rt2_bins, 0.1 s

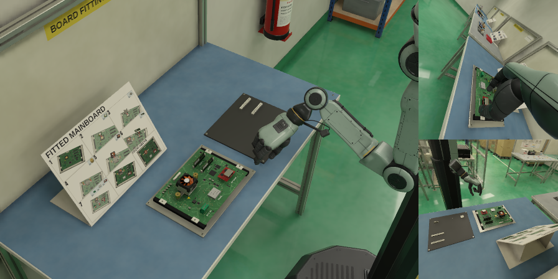R 445 -42 151, 26 -3 -97, 71 68 17, 26, tips 19 25 148, 19 88 150, 8 53 90, -13 48 79. Camera 454 1085 1387, 11 -69 -72, -99 -16 1

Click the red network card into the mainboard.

1 128 128 128 128 128 128 197 128 128 128 128 128 128 128 128 128 128 128 128
